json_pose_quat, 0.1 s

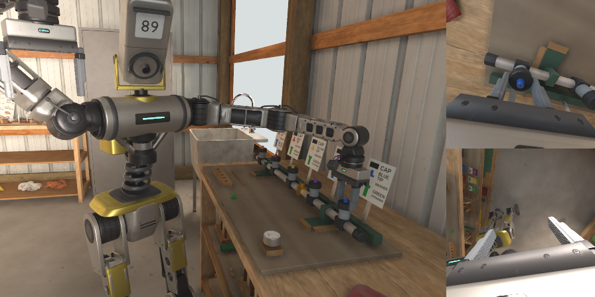R 256 -310 467, 0 0 -100, 0 -100 0, 110. L 558 401 133, 0 0 -100, -90 43 0, 45. Base. Camera 909 -460 499, -71 67 -23, 68 73 2
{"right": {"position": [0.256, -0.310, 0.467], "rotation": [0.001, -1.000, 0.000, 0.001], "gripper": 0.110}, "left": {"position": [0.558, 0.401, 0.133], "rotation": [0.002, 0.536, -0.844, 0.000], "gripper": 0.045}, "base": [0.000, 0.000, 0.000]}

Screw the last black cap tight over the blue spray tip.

{"right": {"position": [0.255, -0.311, 0.467]}, "left": {"position": [0.557, 0.401, 0.134], "rotation": [0.002, 0.460, -0.888, 0.000], "gripper": 0.035}}
